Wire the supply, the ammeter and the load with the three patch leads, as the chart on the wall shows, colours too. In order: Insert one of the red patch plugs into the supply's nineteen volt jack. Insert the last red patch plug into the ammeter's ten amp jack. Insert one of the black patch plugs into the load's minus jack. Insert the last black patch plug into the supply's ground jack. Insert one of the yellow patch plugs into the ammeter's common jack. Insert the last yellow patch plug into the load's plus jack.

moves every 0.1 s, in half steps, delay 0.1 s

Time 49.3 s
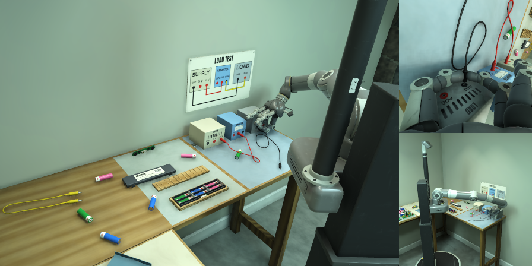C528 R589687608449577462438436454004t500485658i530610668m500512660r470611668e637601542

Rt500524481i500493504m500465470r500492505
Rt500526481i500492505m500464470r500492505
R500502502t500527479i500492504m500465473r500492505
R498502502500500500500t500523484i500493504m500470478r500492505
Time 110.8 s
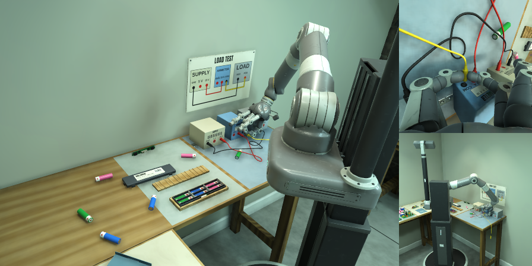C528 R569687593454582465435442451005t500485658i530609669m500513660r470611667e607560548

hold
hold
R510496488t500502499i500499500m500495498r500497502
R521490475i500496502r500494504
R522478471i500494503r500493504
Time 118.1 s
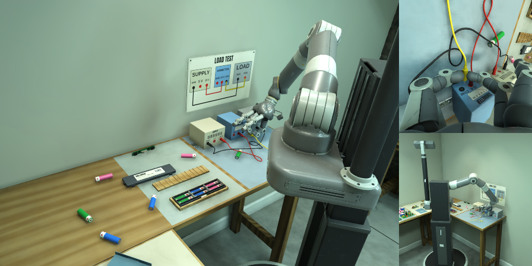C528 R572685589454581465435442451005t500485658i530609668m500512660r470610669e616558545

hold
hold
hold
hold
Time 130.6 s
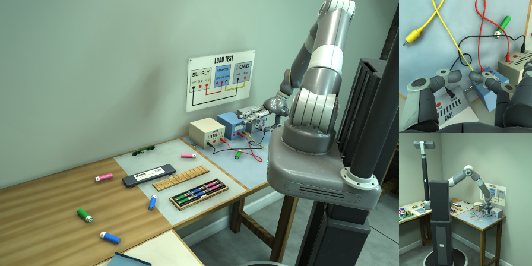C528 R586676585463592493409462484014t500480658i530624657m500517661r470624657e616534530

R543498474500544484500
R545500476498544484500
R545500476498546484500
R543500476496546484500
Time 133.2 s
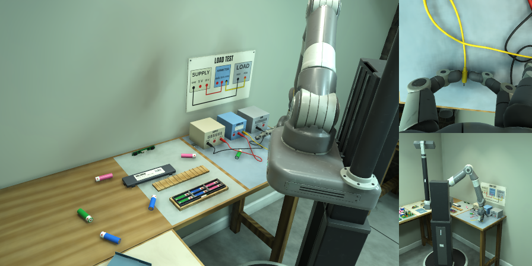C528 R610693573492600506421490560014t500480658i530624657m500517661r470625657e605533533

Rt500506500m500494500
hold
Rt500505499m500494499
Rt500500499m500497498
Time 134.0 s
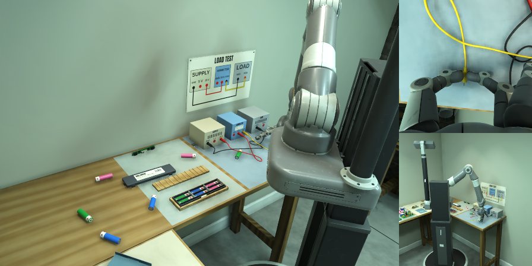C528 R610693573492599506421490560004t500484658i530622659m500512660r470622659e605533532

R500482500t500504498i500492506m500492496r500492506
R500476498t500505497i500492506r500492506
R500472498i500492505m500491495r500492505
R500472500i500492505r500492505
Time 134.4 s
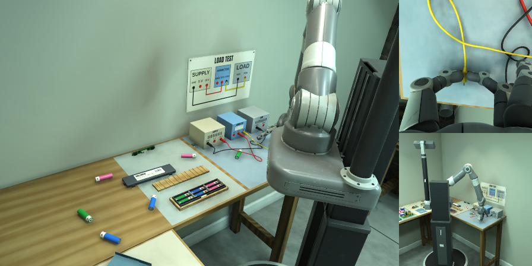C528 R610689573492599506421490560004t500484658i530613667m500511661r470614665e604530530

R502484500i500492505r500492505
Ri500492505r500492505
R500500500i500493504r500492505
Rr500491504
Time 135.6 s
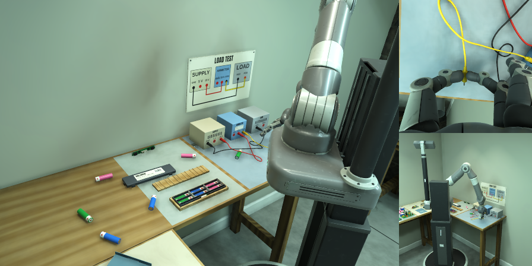C528 R609684575483598511419479555004t500484658i530597675m500511661r470596676e615527524

R501478520517478532500i500506496r500507497e566520483
R502478526514476530500i500506497r500506497e542526500
R498484533510470525500i500505497r500504497e521530519
R497492535507466519500i500504498r500503498e501538536
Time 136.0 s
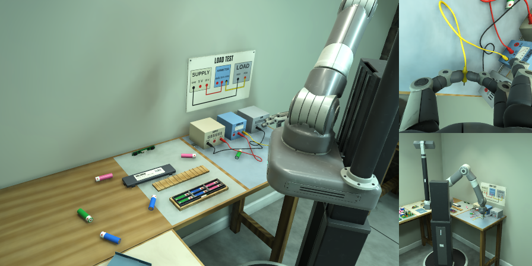C528 R609678580457588518419453535004t500484658i530604672m500511661r470605672e628530520

R495496537504464516500i500502498m500496498r500503498e484542547
R495498537501462510500e477544550
R493500539499460506500i500502499r500502499e484548547
R494500541499460506500i500502499e494554541
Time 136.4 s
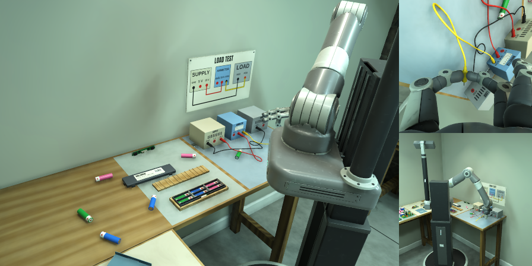C528 R608676587443582507419442509004t500484658i530608669m500511661r470608669e626539530

R496502541499462506500
R493502539499462506500
R491504540499462506500
R492508542501460504500
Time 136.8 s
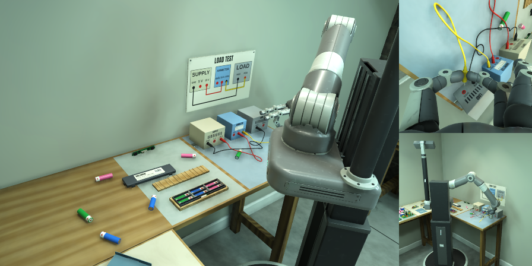C528 R607676596440579488423439485004t500484658i530609669m500511661r470610668e625552539

R491514540500462502500
R489520536498464502500e508588525
R490524532498468502500e526594513
R496524531500476500500e523592509
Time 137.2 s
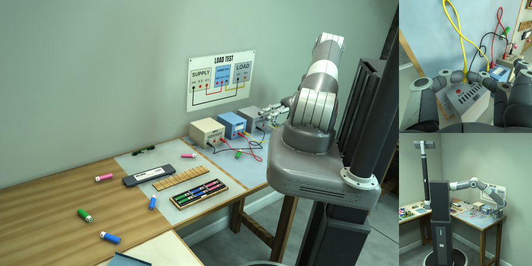C528 R604679604444577469432436463004t500484658i530609668m500511661r470610668e624570546

R492522529502482500500e517586506
R487522526502490500500e505572505
R487520522
R492512513e495532505
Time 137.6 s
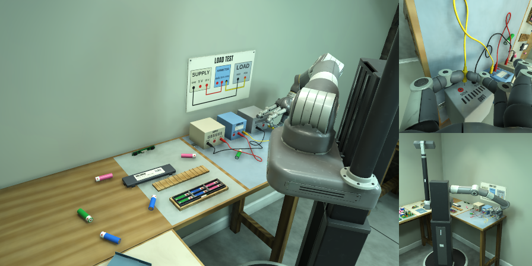C528 R603684611449577462439436454004t500484658i530609668m500511661r470610669e627589548

R497504505500500498500
hold
hold
hold
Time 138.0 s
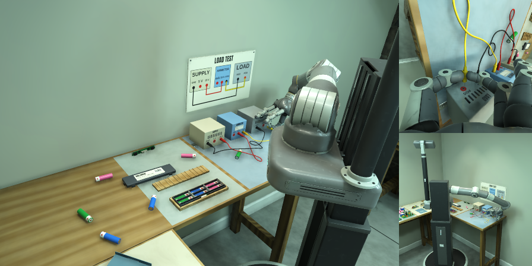C528 R602686612449577462438436454004t500484658i530609668m500511661r470610669e626594549

hold
hold
R496502503
R495504507
R493504509e494522501
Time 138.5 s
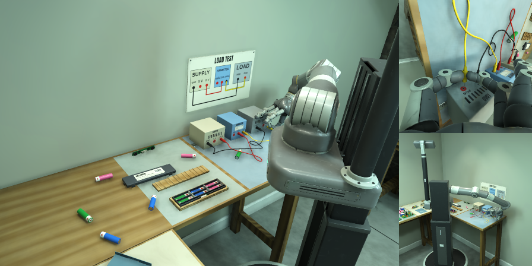C528 R602686613449577462438436454004t500484658i530609668m500511661r470610669e626594549

R491502509e500522498
R495500507
R495500505
R495500505
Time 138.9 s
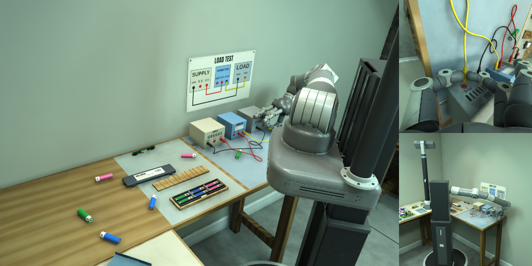C528 R600687615449577462438436454004t500484658i530609668m500511661r470610669e625598549

R497500505
R498500502
hold
hold
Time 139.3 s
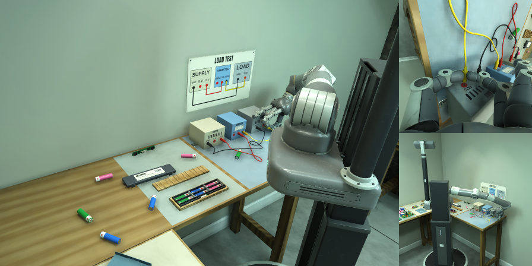C528 R599687615449577462438436454004t500484658i530609668m500511661r470610668e623600550

Rt500507496i500502499m500488493r500501499
Rt500515491i500501500m500477484r500499500
R498500502t500522485i500496503m500467473r500495503e502510500
R497500505t500523484i500494504m500466471r500492505e502514498
R495500505m500465471r500492505
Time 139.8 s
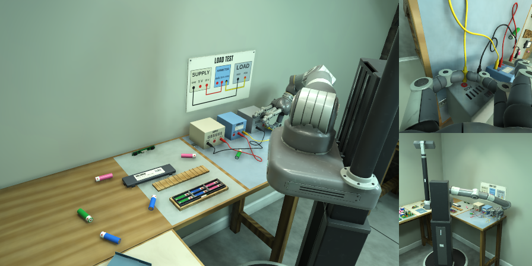C528 R599687616449577462438436454004t500485658i530610668m500511661r470610668e623600550

Ri500496502r500492505
R494500503i500496502r500492505
R495500505i500496502r500492505
R495500505i500495503e498512500
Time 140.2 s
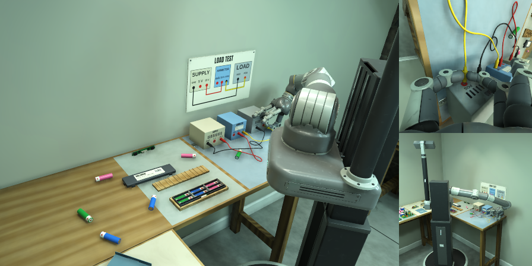C528 R599687616449577462439436454003t500485659i530604672m500511661r470609669e623602550

R493500505
R491500505
R489498508e494512501
R487498510e494522499
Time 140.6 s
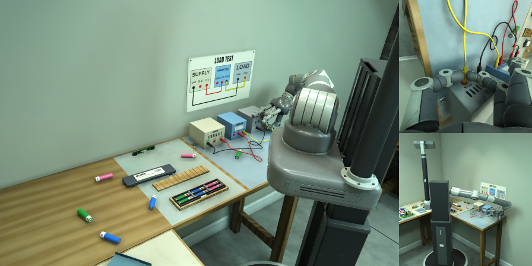C528 R599687617449577462439436454003t500485659i530600675m500511661r470608669e622604550

R485498510e492522499
R485498508e490518501
R487498508e490516499
R485498508e492510499
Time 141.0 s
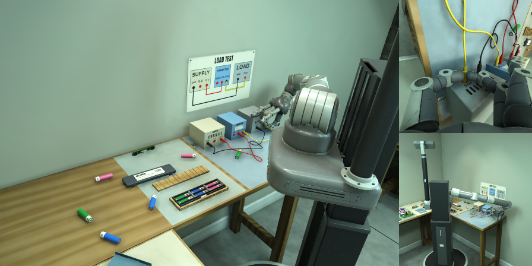C528 R598687618449577462438436454003t500485659i530599675m500511661r470608669e621609549

hold
hold
hold
hold
R493498505t500521485i500499500m500469475r500492505
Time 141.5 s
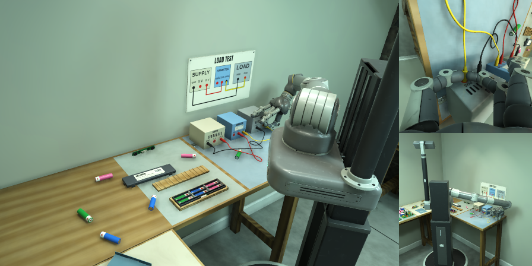C528 R598687618449577462438436454003t500485659i530599675m500511662r470608669e622611549

R498500502t500515490m500477484r500494503
R498500500t500505497m500491495r500498501
Rt500499500i500501500m500501500r500500499
Rt500498500m500502500r500500501
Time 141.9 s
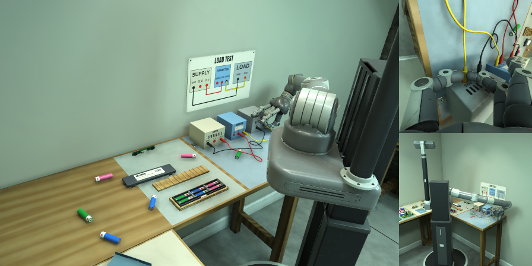C528 R598687618449577462439436454003t500484659i530598675m500511662r470609669e622611549

Rt500496500m500504500r500500501
Rt500495500m500505500r500499501
Rt500495499i500512492m500505499r500506495
Rt500499499i500518488r500506496
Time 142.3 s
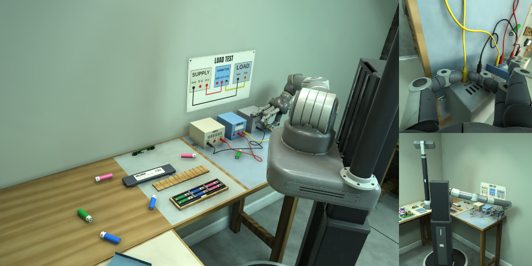C528 R597687618449577462438436454010t500481659i530599675m500514662r470610669e622610549

Rt500501499i500518488m500501499r500514489
Ri500515489r500514489
R502496500i500510492r500507494
R512484502t500501500r500505496
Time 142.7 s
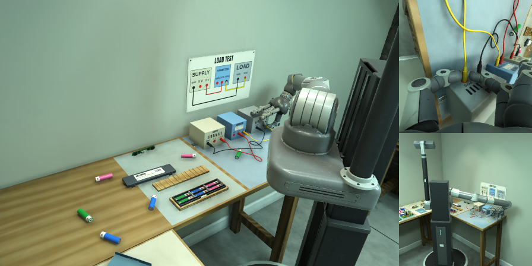C528 R597687618449577462438436454013t500480658i530619662m500517660r470622660e623610549

R522472501502500498500t500496500i500504497m500504500
R520472497504500497500t500492500i500502498m500509500r500505496
R515476492503500495500t500492500
R511478490503500495500r500502498
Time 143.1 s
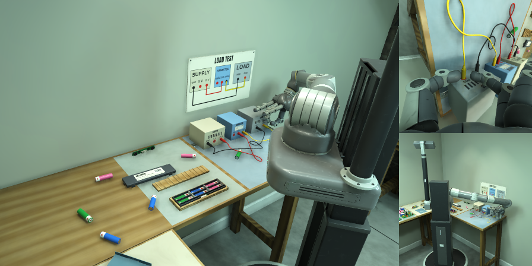C528 R602682618451579463437438453022t500476658i530623658m500522660r470623658e627607548

R509480489505500495500i500504496e544460484
R507480489505498495500i500505496e527436490
R508478487503498494500
R514474482505500491500
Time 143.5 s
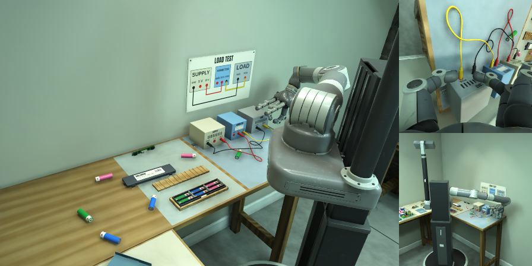C528 R603677615455582465435443450030t500473658i530623659m500526661r470624657e636597544

R521466477509502491500i500501499e498362486
R524458472510502488500e487352480
R524454470512502486500e490368471
R524452466512500484500e487384465
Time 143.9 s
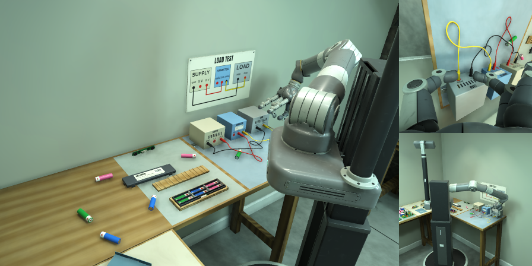C528 R607670610462588471430452447030t500472658i530625657m500526661r470624657e637573541

R525446462512500482500e478382457
R527442460514500482500e471384452
R525448462512500484500e467400452
R522456469510500486500e466422460
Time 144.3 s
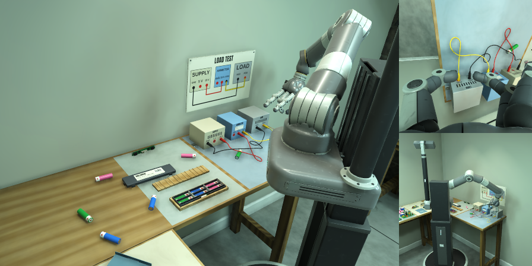C528 R614658602474595481424468443030t500472658i530625657m500526661r470624657e632546531

R512474482505498491500
R501490494501498496500
hold
hold
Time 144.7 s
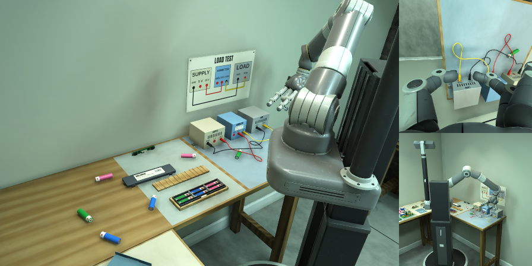C528 R616654599479597485423474442030t500472658i530625657m500526661r470624657e628535525

hold
hold
hold
hold
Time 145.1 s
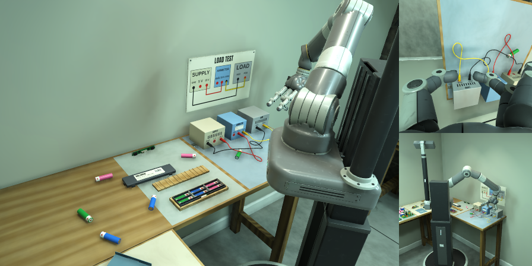C528 R616654599479597485423474442030t500472658i530625657m500526661r470624657e628535525

hold
hold
hold
hold
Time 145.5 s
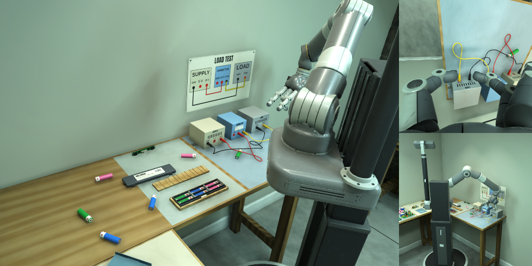C528 R616654599479597485423474442030t500472658i530625657m500526661r470624657e628535525

done
